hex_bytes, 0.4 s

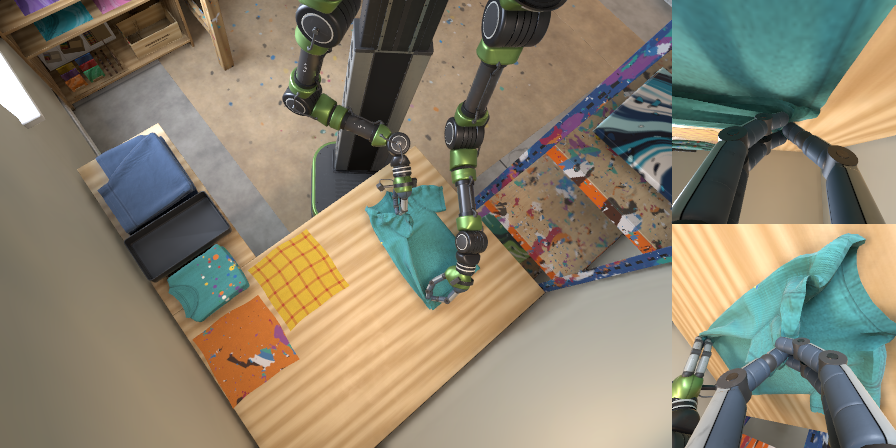R 318 1316 462, 12 87 -48, -12 49 86, 0, tips 0 -4 146, 12 0 145, -12 8 148. L 420 1360 176, -58 71 -40, 57 0 -82, 0, tips 0 7 145, 12 -4 147, -12 -3 146. Base. Camera 1399, 7 95 30, 100 -7 0

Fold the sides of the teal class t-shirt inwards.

7729039518D27CD870FFF800800800800800800800800800800800800800800800FFF800800800800800800800800800800800800
